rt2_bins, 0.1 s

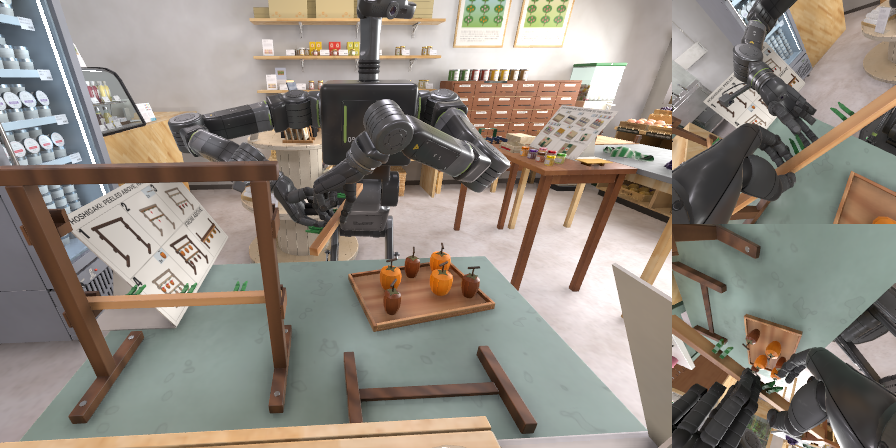R 401 -88 219, 11 99 4, -5 5 -100, 46, tips 15 16 125, 24 77 126, 6 77 126, -10 40 66, -22 40 59. L 457 -68 222, -6 2 -100, 26 97 1, 10, tips 15 -34 125, 24 -60 125, 6 -59 125, -10 -43 56, -22 -42 51. Base. Camera 1063 -20 491, -90 -7 -43, -8 100 -1

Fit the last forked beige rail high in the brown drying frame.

0 129 135 128 128 128 128 132 128 128 128 128 128 128 128 128 128 128 128 128 128 128 128 128 128 128 128 128 128 255 128 128 128 128 128 128 128 128 128 128 128 128 128 128 128 128 128 128
